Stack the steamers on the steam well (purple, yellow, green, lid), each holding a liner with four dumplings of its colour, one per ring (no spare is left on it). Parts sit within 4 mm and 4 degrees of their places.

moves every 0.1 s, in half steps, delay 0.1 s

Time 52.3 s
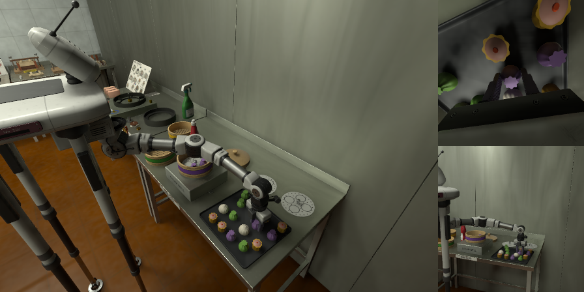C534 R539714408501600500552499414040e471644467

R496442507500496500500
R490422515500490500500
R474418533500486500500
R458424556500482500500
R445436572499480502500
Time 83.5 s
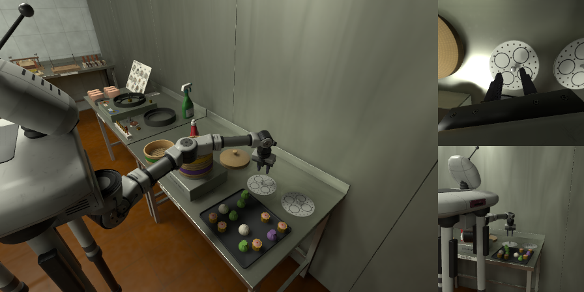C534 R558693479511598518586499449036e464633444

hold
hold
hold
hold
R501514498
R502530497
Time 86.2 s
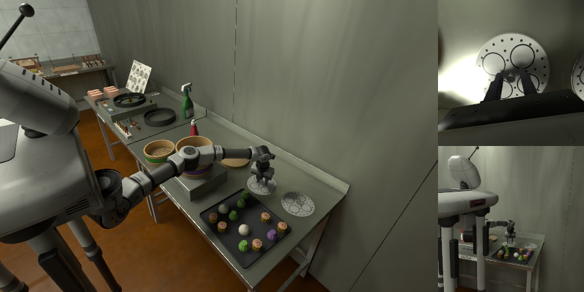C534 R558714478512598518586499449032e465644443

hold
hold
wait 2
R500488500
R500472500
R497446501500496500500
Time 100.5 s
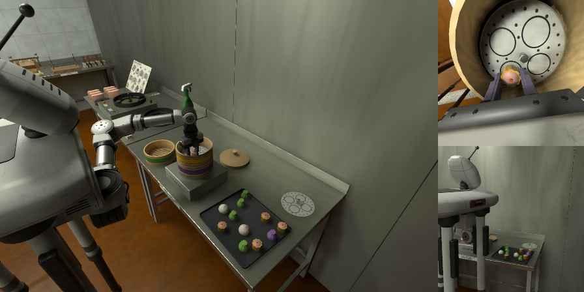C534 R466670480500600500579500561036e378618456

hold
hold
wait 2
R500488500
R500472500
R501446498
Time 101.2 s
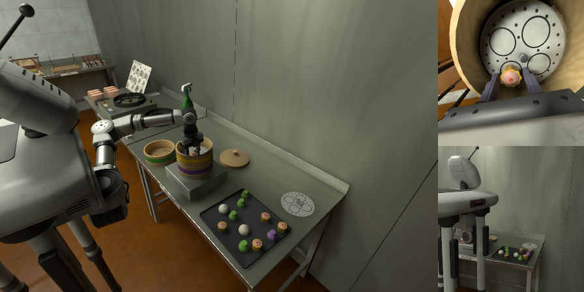C534 R466669480500600500579500561049e378618456

R505428489
R515428469
R526444448
R537478426
R544510412
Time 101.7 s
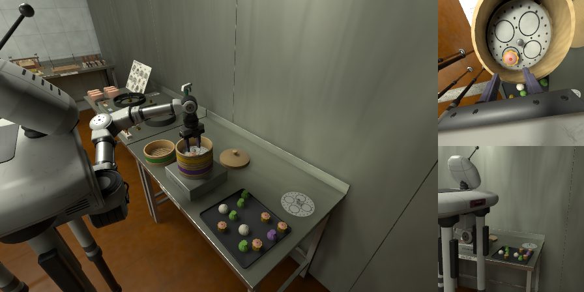C534 R468653474501600500579499561049e381610454

R544530407
R543540409
R544548412
R542552413
R540556417
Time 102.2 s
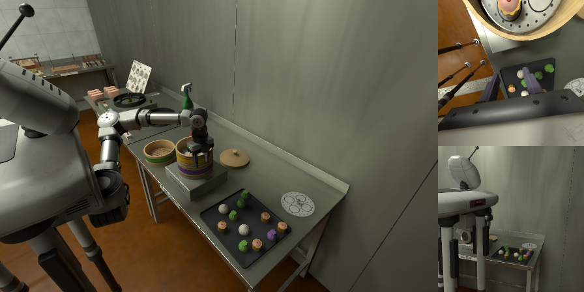C534 R480661450500600501579500561049e389609456

R540558417
R540558417
R539560418
R538562420
R537564422
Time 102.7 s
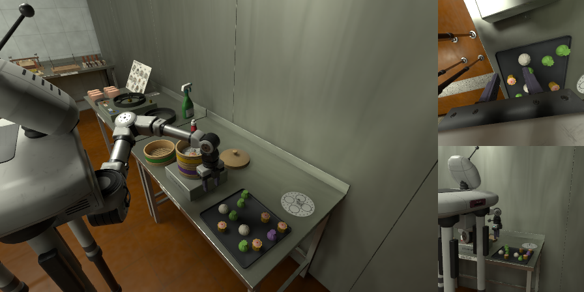C534 R490676428500600500579500562049e405611459

R536566423
R536570428
R529572443
R518568460
R509550478
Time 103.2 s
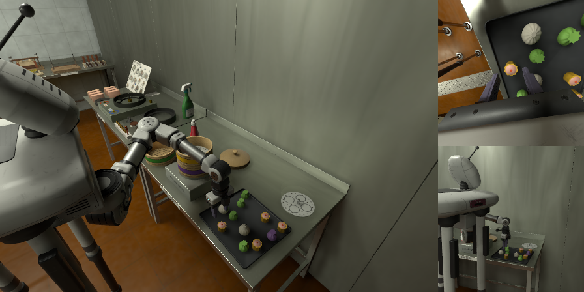C534 R499695409500600500579500561049e426618459

R504532490
R501516498
hold
hold
hold
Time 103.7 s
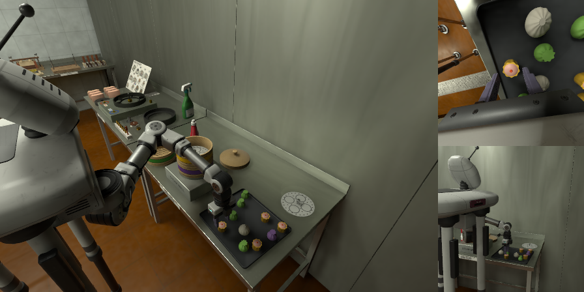C534 R501703406500600500579500561049e430622459

R500510500
R500522500
R500528500
R502528501
R500526500
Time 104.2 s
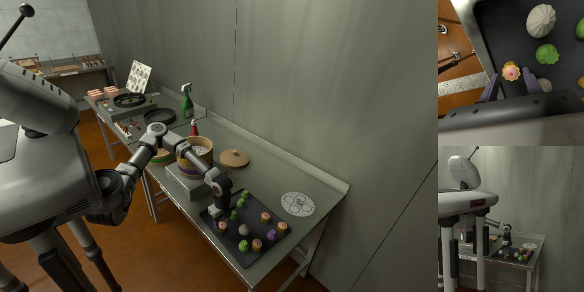C534 R501707406500600500579500561049e431624459

R500524500
R500518500
R500512500
hold
hold
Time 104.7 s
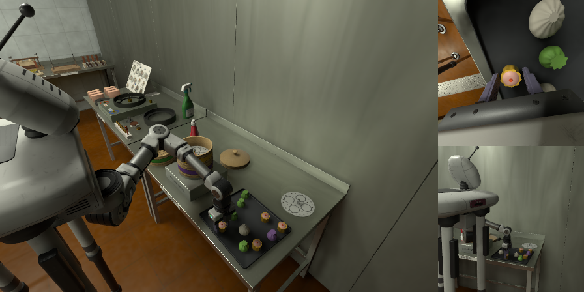C534 R501712406500600500579500561049e432627459

hold
R500500500500500500487
hold
hold
hold
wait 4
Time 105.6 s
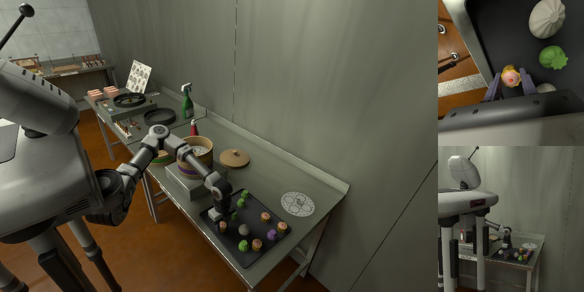C534 R501712406500600500579500561036e432627459

R500488500
R499470502
R500444504500496500500
R497424512500492500500
R493412531500490500500
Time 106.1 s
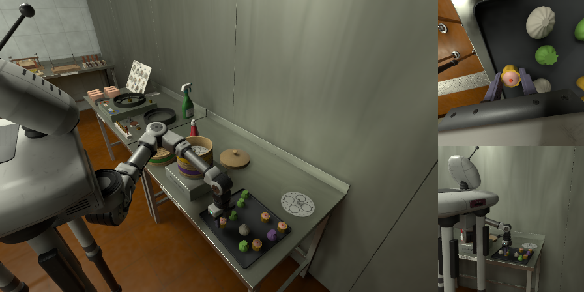C534 R501704406500600500578500563036e431623459

R486410548500486500500
R481416564500484500500
R479422574499484502500
R478428581499484502500
R477432582500484500500
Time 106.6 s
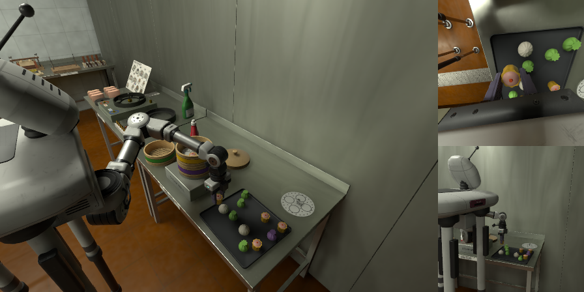C534 R497683420500600500570500572036e416612459

R476434584502484501500e445500501
R476436584502484501500e455516505
R476438587500484500500e458506500
R475440588500484500500
R474442590502484501500
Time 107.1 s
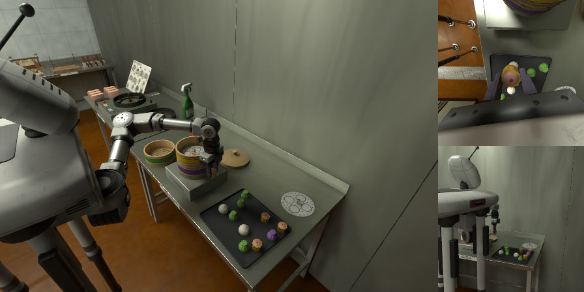C534 R490664445501600500557500582036e401611459

R474446590502484501500
R473452592500484500500
R473458596500484500500
R472472601500484500500
R471488602502484501500
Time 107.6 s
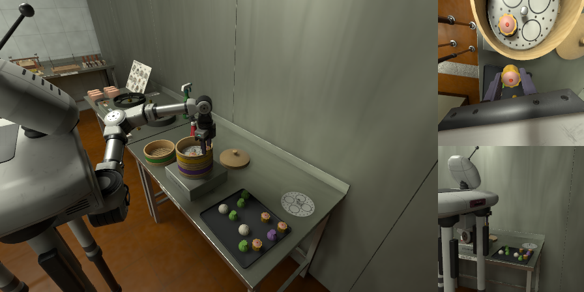C534 R484651467501600500546500589036e394607457

R473516596502484501500
R475540581502484501500
R486562553500486500500
R494572525500490500500
R500562507502494501500
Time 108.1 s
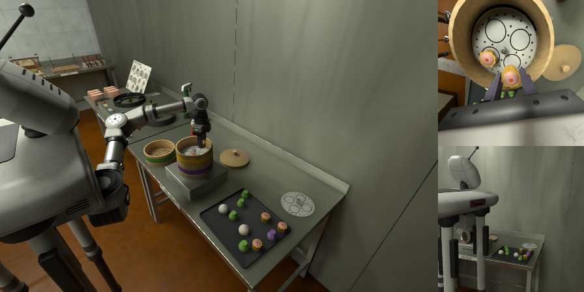C534 R478659490500600499532500595036e393612458

R500546500
R501532498
R500524500
R500516500
R500508500
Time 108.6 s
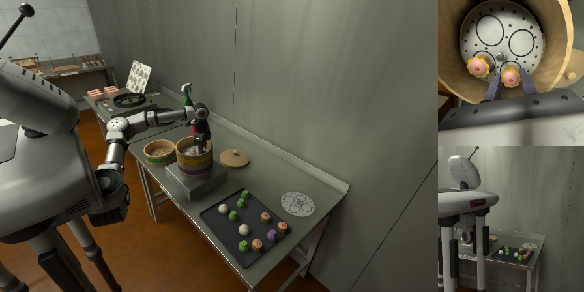C534 R478669490500600500530500595036e392617459

R500504500
hold
hold
R500502500500498500512
hold
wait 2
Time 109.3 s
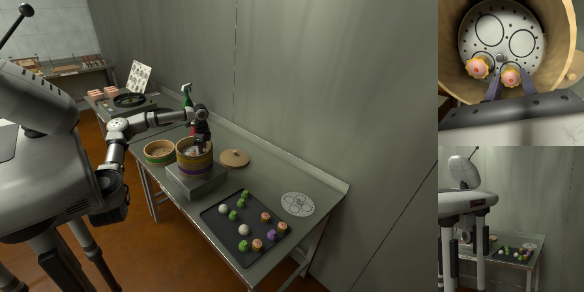C534 R478670490500600500529500596036e392618460

hold
hold
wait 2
R500486500
R501470498
R503444495
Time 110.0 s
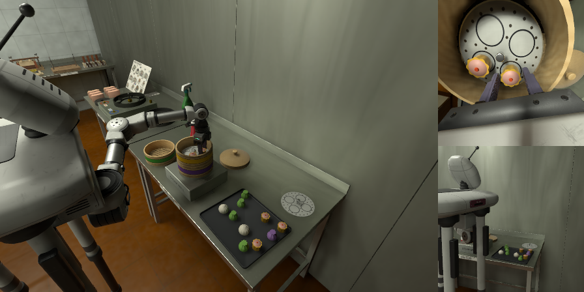C534 R478668490500600500529500596048e392617459

R511426490
R532430471
R553452449
R569484432
R574508426
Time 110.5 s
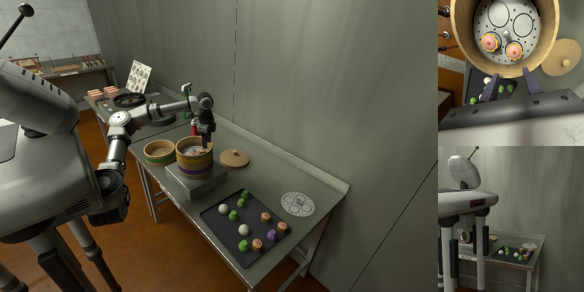C534 R484654484500600500529500596048e398610458

R577526426
R576536427
R574542426
R573544428
R572546430
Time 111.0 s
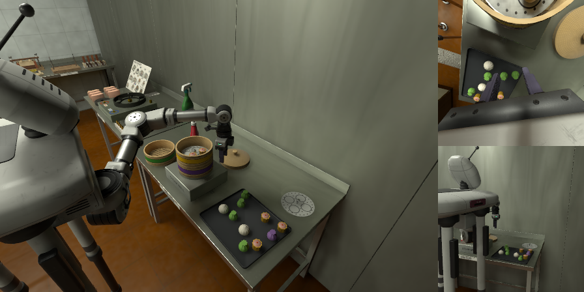C534 R506662462500600500529500596048e414610459

R572546430
R572548430
R571550431
R571552431
R570552430
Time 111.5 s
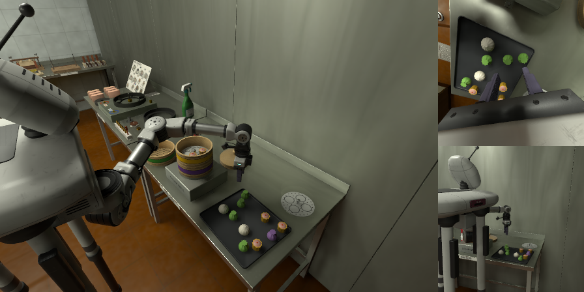C534 R525675443500600500529500596048e433615457

R570552430
R569554432
R569558435
R565562437
R555564447
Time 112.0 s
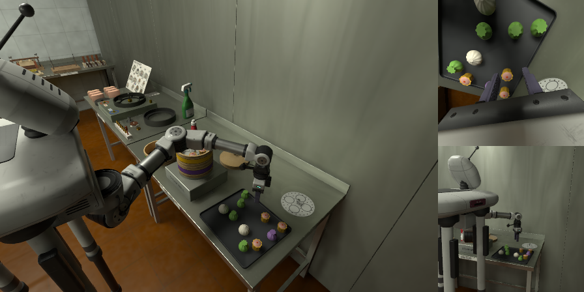C534 R543690425500600500529500596048e454623449

R542562460
R524550477
R508534491
R501516498
R500504500
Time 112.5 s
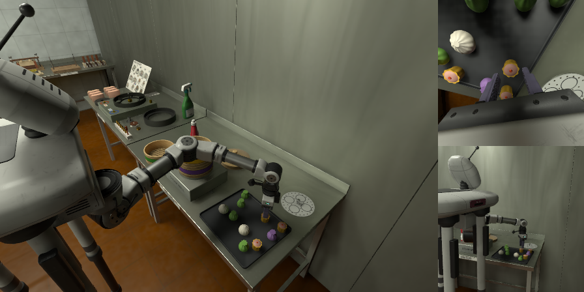C534 R551703418500600500529500596048e465631443

hold
hold
R500510500
R499520497
R499528497498500499500
R500530500
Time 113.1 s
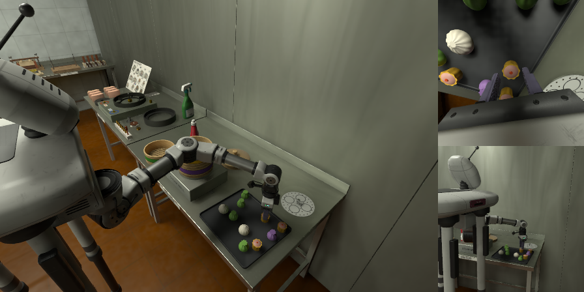C534 R551705417500600500529500596048e465632443

R501528503
R500522500
R500516500
R500512500
hold
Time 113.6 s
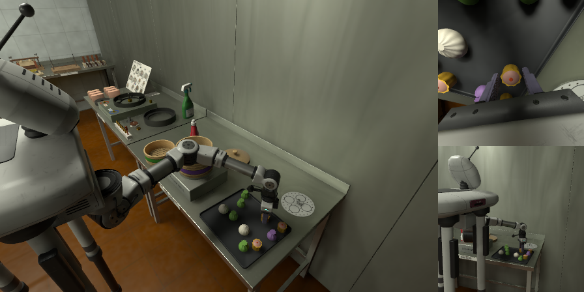C534 R551711417501600499529500596048e465636443

hold
hold
R500500500
hold
R501502498
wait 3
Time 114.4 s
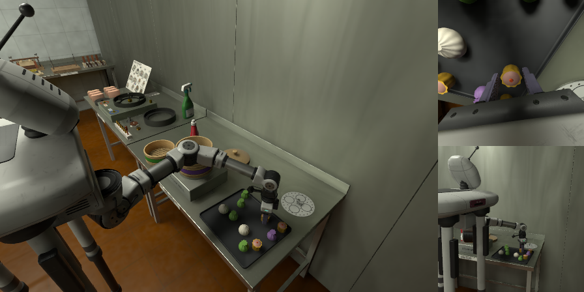C534 R551712417501600499529500596048e465636443

R500498500502500501487
hold
R500500500500500500500
hold
hold
hold
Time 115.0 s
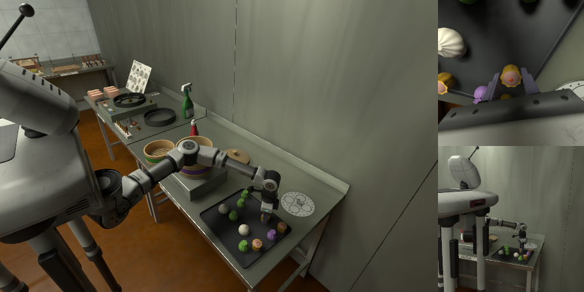C534 R551712417500600500529500596037e465636443

hold
hold
R500486500
R500470500
R495442504
R487420509
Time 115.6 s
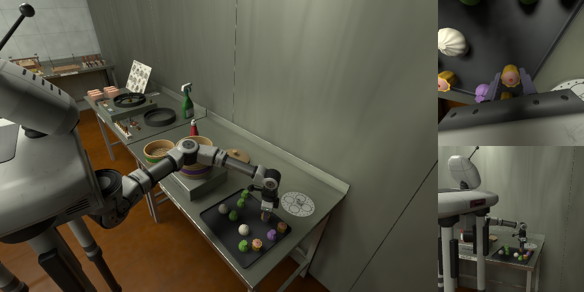C534 R551709417500600500529500596035e465635443

R471410524
R453412537
R439422549
R431430554
R427436556
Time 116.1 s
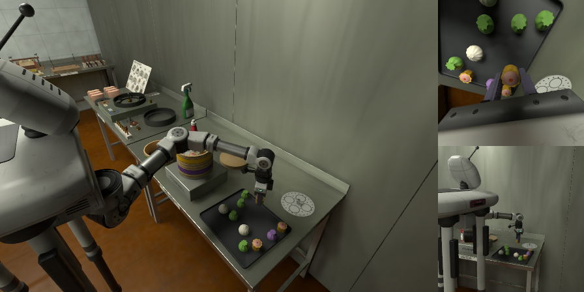C534 R542687425501600500529500596035e454622449

R426440558
R424444561
R423446563
R421446562
R421448562
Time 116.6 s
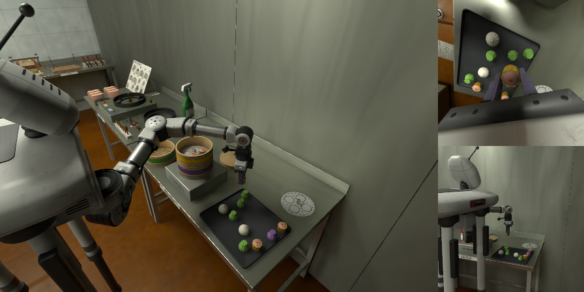C534 R524673439501600500529500596035e432613456

R421450562
R420452563
R419454562
R417456564
R417462564
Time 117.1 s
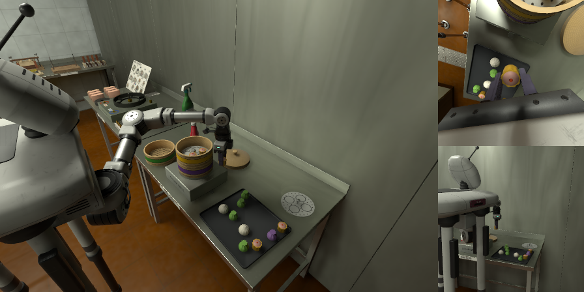C534 R500658457501600500529500596035e410608458

R416466566
R414472566
R413478568
R413490568
R413500568
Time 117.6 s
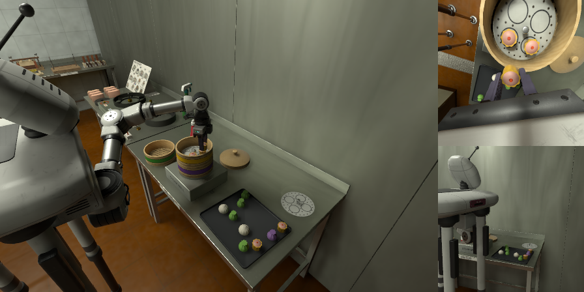C534 R480650473500600500529500596035e390607456

R416518566
R422538560
R445560543
R471572524
R489566510
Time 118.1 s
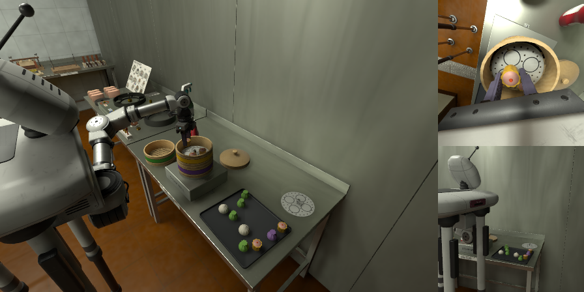C534 R458655490500600500529500596035e376613453

R496550502
R501534498
R501524498
R501518498
R500510500
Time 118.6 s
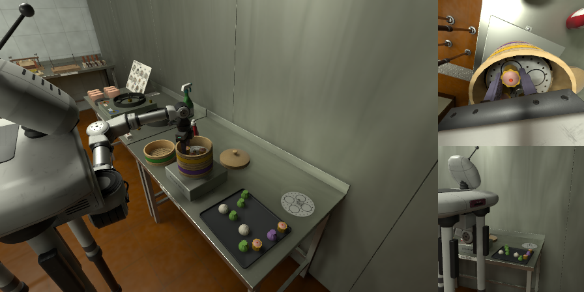C534 R456669492500600500529500596035e374619454

hold
hold
R502502501500500500513
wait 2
R500502500
hold
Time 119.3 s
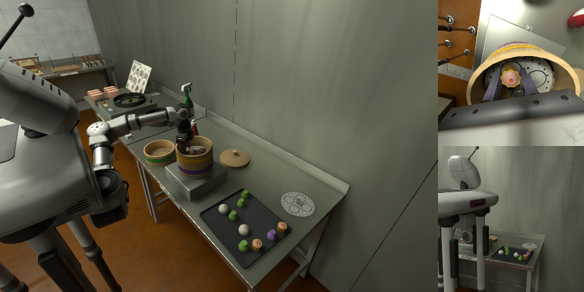C534 R456670492500600500529500596045e374620454

hold
hold
hold
R500488500
R500472500
R502446497
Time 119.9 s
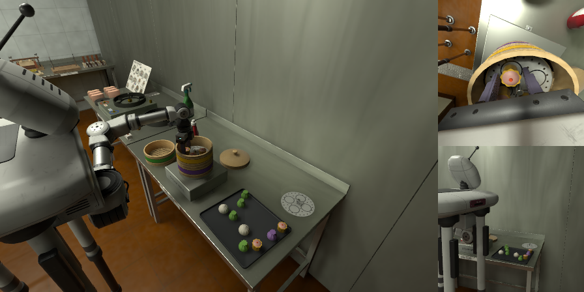C534 R456670492500600500529500596048e374619454

R507428488
R523428467
R541442446
R555466428
R561486418
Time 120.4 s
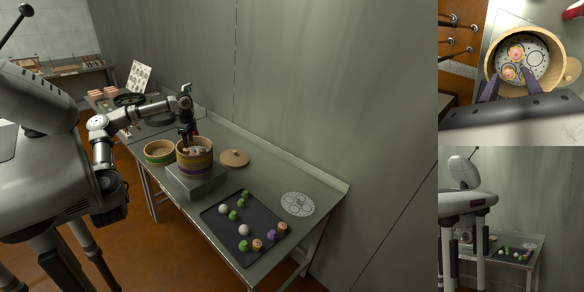C534 R461654486500600500529500596048e377611453

R563502414
R566510414
R566518414
R565524415
R562528416
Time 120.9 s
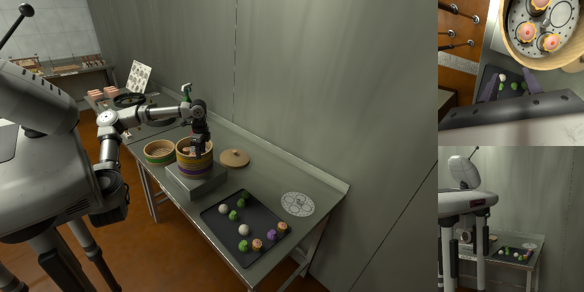C534 R479655461500600500529500596048e388607455

R562530416
R562532416
R564536417
R563538419e576512507
R560538419e580538512
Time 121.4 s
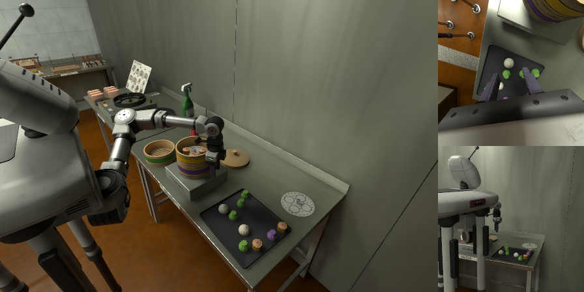C534 R496663438500600500529500596048e405606457

R560538419e585542508
R560540419
R560542419
R560542419
R560544419
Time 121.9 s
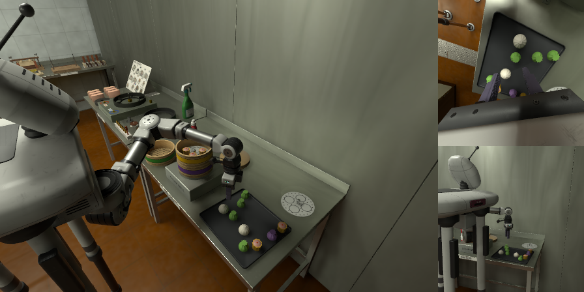C534 R512674416500600500529500596048e428613457

R559546421
R559548421
R558548423
R557552425
R553558430
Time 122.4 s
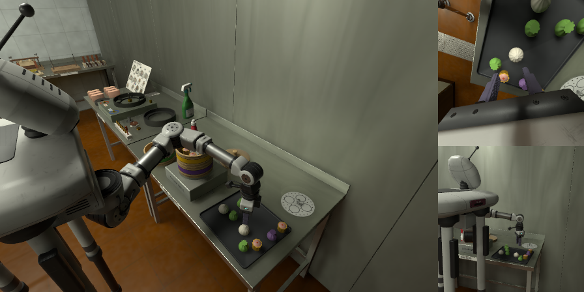C534 R527687395500600500529500596048e452618449

R543562442
R532562456
R518548476
R505532492
R501516498
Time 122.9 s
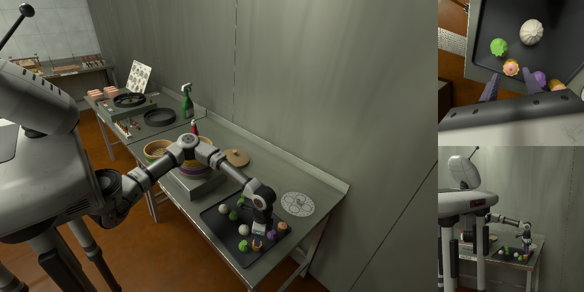C534 R536701383500600500529500596048e467627441

hold
R500500500
hold
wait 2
R500510500
R500522500
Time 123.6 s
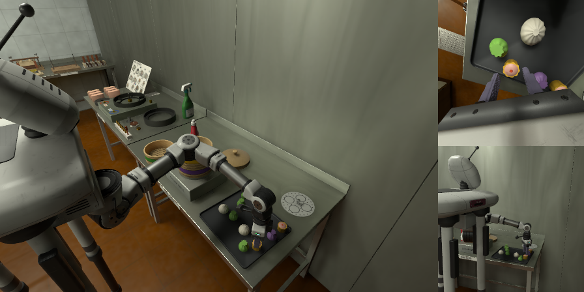C534 R536703383500600500529500596048e467628441

R500528500
R500528500
R500526500
R500524500
R501518498
